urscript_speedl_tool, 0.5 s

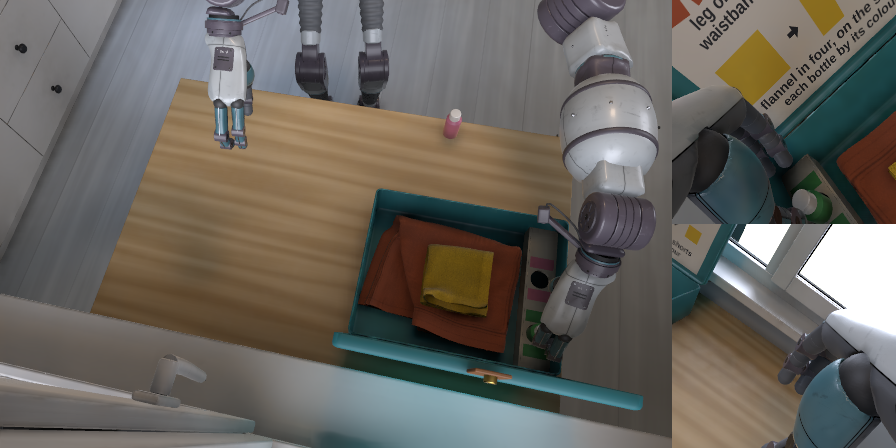R -217 865 561, -3 98 -18, -12 -18 -98, 65, tips 21 16 153, 30 101 155, 6 101 155. L 349 975 191, 9 99 -5, 37 1 93, 45, tips 21 -25 153, 30 -91 155, 6 -91 154. Camera 1873, -4 93 37, 100 4 0

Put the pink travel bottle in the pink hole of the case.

speedl(in_tool([0.000, 0.000, 0.000, 0.00, 0.00, 0.00]), a=5) # right
rq_move(116) # right
set_thumb([0.000, 0.000, 0.000]) # right
set_index([0.000, 0.000, 0.000]) # right
set_middle([0.000, 0.000, 0.000]) # right
speedl(in_tool([0.002, 0.006, -0.012, 0.00, 0.00, 0.00]), a=5) # left
rq_move(157) # left
set_thumb([0.000, 0.000, 0.000]) # left
set_index([0.000, 0.000, 0.000]) # left
set_middle([0.000, 0.000, 0.000]) # left
